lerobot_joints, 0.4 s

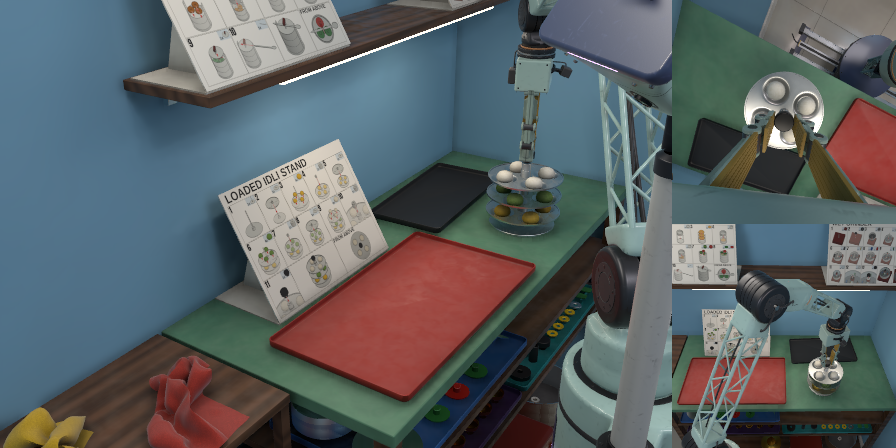R joints 53 24 103 0 53 -69, 456 -565 1031, 0 0 -100, -27 96 0, 36. Torso joints 14. Camera -175 1226 1715, 51 -74 -43, -83 -56 -2
{"j1.pos": 53.1, "j2.pos": 24.1, "j3.pos": 103.0, "j4.pos": 0.2, "j5.pos": 53.2, "j6.pos": -68.8, "grip.pos": 21, "t1.pos": 13.8}

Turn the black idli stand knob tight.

{"j1.pos": 53.1, "j2.pos": 23.9, "j3.pos": 103.3, "j4.pos": 0.4, "j5.pos": 52.8, "j6.pos": -30.8, "grip.pos": 0, "t1.pos": 13.8}
